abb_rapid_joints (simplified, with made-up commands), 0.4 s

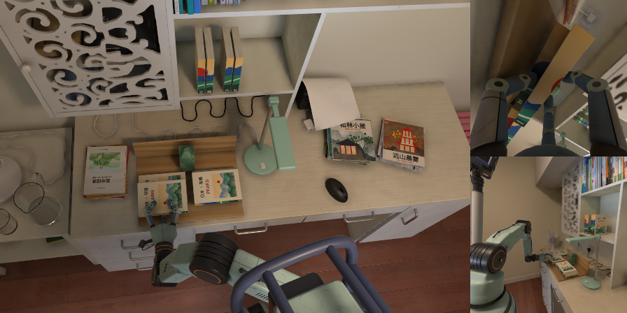R joints -49 65 92 67 -76 -20, 522 330 64, 94 -26 -21, 21 -5 98, 45, tips 0 -30 146, 27 15 146, -26 15 147. Torso joints 254. Base. Camera 33 375 1457, 38 -23 -90, -37 -92 8
MoveAbsJ [-48.6,64.8,91.9,66.8,-76.3,-19.6], v10, fine, tool0;
g_MoveTo 45.2;
Set_thumb [0.0,-30.3,146.3];
Set_index [27.0,15.3,146.5];
Set_middle [-26.4,15.2,146.8];
Set_torso [254.3];
Set_base [0.0,0.0,0.0];

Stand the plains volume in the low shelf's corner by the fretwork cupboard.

MoveAbsJ [-48.5,64.9,91.9,66.6,-76.4,-19.5], v10, fine, tool0;
g_MoveTo 21.4;
Set_thumb [0.0,-18.0,146.4];
Set_index [17.0,9.3,146.5];
Set_middle [-15.4,9.2,146.8];
Set_base [0.0,0.2,0.0];
